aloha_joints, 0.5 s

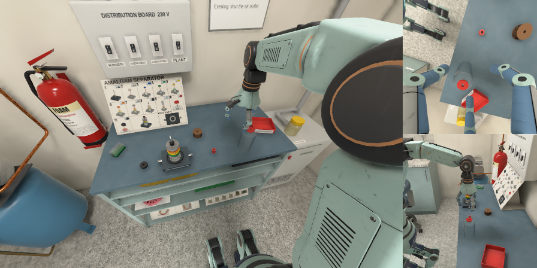R joints 8 8 87 2 74 -2, 457 -60 199, 0 1 -100, 99 -12 0, 85, tips 0 -51 147, 44 25 147, -44 25 147. Torso joints 161. Base. Head -11 46. Camera 60 194 573, 68 -14 -72, -20 -98 0
[0.142, 0.136, 1.521, 0.038, 1.296, -0.031, 0.60, 0.000, -0.051, 0.147, 0.044, 0.025, 0.147, -0.044, 0.025, 0.147, 0.161, 0.000, 0.000, 0.000, -0.201, 0.801]

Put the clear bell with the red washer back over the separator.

[0.267, 0.184, 1.530, 0.054, 1.239, -0.044, 0.60, 0.000, -0.052, 0.146, 0.044, 0.025, 0.147, -0.045, 0.026, 0.147, 0.161, 0.000, 0.000, 0.000, -0.203, 0.800]
